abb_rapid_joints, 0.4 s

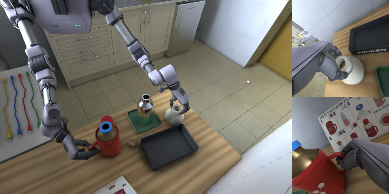R joints 49 -18 35 51 -36 4, 712 116 88, 3 91 -42, 100 -3 -1, 0, tips 15 45 122, 21 52 125, 5 47 124, -12 43 56, -28 40 51. L joints 21 33 84 9 -78 41, 545 565 93, -1 -1 -100, -71 -70 1, 50, tips 15 -14 124, 23 -79 125, 5 -78 125, -12 -43 56, -28 -40 51. Torso joints 381. Base. Camera 1031 241 776, -65 18 -74, 19 98 7
T_ROB_R: MoveAbsJ [48.7,-17.8,34.7,51.1,-35.9,4.2], vmax, fine, tool0;
T_ROB_R: g_MoveTo 0.0;
T_ROB_R: Set_thumb [14.8,45.1,122.5];
T_ROB_R: Set_index [20.9,52.2,124.8];
T_ROB_R: Set_middle [5.0,47.3,124.1];
T_ROB_R: Set_ring [-11.8,42.8,55.6];
T_ROB_R: Set_little [-27.7,39.9,51.1];
T_ROB_L: MoveAbsJ [20.6,33.4,84.3,8.6,-78.0,40.7], vmax, fine, tool0;
T_ROB_L: g_MoveTo 49.5;
T_ROB_L: Set_thumb [14.6,-14.3,124.2];
T_ROB_L: Set_index [23.4,-79.3,125.2];
T_ROB_L: Set_middle [5.0,-78.4,125.0];
T_ROB_L: Set_ring [-11.8,-42.9,56.1];
T_ROB_L: Set_little [-27.8,-40.3,51.0];
Set_torso [380.8];
Set_base [0.0,0.0,0.0];

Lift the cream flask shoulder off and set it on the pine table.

T_ROB_R: Set_thumb [18.6,65.8,112.0];
T_ROB_R: Set_index [19.9,38.5,118.7];
T_ROB_R: Set_middle [5.0,37.4,117.8];
T_ROB_R: Set_ring [-11.6,42.5,55.9];
T_ROB_R: Set_little [-27.5,40.0,51.0];
T_ROB_L: MoveAbsJ [20.1,32.8,83.5,7.9,-76.6,40.9], vmax, fine, tool0;
T_ROB_L: g_MoveTo 50.2;
T_ROB_L: Set_thumb [14.6,-13.2,124.3];
T_ROB_L: Set_index [23.4,-80.3,125.2];
T_ROB_L: Set_middle [5.0,-79.4,125.0];
T_ROB_L: Set_ring [-11.6,-42.5,56.1];
T_ROB_L: Set_little [-27.6,-40.4,51.0];
